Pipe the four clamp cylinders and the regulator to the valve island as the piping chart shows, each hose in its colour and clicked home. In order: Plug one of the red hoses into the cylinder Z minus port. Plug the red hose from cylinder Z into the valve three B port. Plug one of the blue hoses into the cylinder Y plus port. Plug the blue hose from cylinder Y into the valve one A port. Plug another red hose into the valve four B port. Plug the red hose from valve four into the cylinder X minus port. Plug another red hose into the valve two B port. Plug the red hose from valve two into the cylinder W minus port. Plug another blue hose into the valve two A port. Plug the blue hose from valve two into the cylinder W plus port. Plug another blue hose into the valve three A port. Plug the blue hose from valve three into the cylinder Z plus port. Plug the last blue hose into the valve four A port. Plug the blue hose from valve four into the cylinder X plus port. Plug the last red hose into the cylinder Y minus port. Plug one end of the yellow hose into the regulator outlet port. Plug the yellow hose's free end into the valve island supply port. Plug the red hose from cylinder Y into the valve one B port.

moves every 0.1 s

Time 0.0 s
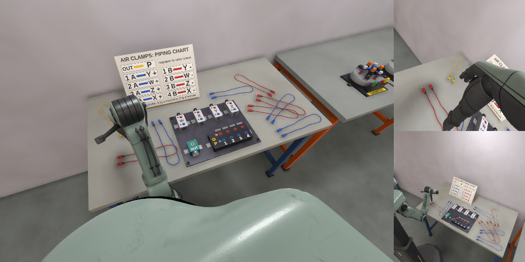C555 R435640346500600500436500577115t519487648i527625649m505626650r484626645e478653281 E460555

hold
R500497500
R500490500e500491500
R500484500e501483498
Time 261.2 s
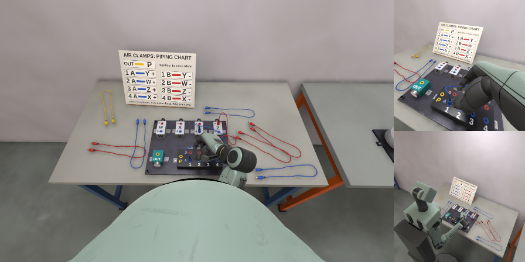C556 R503666337450586500493496600012t519534649i521578650m508553585r487548577e502662242 E500556

R507478501m499499504
R505486500m499500502
R502494500
hold
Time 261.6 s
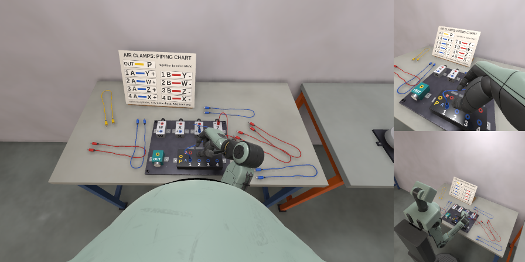C556 R505659337450586499493497600011t519534649i521578650m508552589r487549579e505662247 E500556

R500500500
R500500500
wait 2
Rt500499500i500502501
Rt500489502i499514503
Rt499472503i498530502
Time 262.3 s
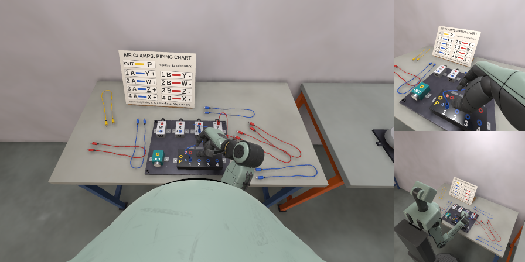C556 R505659337450586499493497600016t519532649i520582651m508552589r487549579e505662247 E500556

Rt500460500i499539498
Rt500463497i500533496
Rm500500501
hold
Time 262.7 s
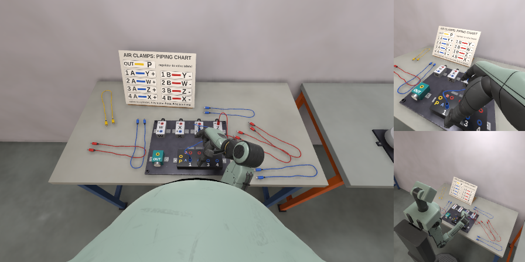C556 R505659337450586499493497600079t519490648i520623649m507552589r487549579e505662247 E500556

hold
hold
R504500503500501499500t501505501i500495501
R510500506500503498500t501508501i500491501
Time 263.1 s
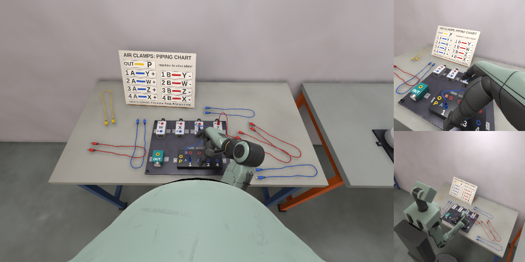C556 R507659338450587500494497600078t519490648i520622649m508552590r487549579e505662248 E500556

R518501511500506496500t500511501i500489501
R525502516500509494500t500511500i500489500
R533501521499512492500t500511500i500490500
R539501525498514490500t500511500i500489500
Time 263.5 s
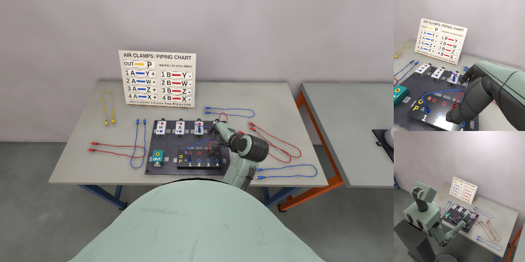C556 R520660346459591505509498600057t520503649i520607650m508552590r487549579e508662253 E500556

R543499528498514490500t500509499i500489495
R545496529499514490500t500510493i500489489
R546494530498513491500t501512485i501490484
R546493530498511492500t502510483i502491486
